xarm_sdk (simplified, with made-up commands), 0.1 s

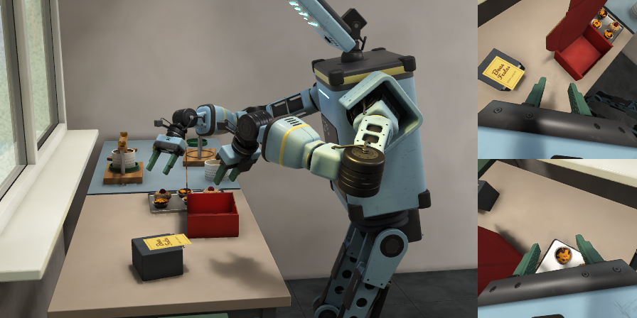R 650 -129 142, 43 52 -74, 76 -65 -2, 70. L 428 263 226, 37 -46 -81, -79 -62 0, 44. Base. Camera 453 1843 703, -4 -97 -26, -100 4 0
right.set_servo_cartesian([650.2, -128.8, 142.0, -178.7, -42.4, 48.4])
right.set_gripper_position(541)
left.set_servo_cartesian([427.6, 262.9, 225.8, -179.8, -36.2, -51.9])
left.set_gripper_position(339)
base.move(0.0, 0.0, 0.0)

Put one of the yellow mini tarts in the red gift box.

right.set_servo_cartesian([644.4, -129.8, 110.5, -179.9, -35.7, 50.5])
left.set_servo_cartesian([427.7, 262.7, 225.7, -179.9, -36.2, -51.8])
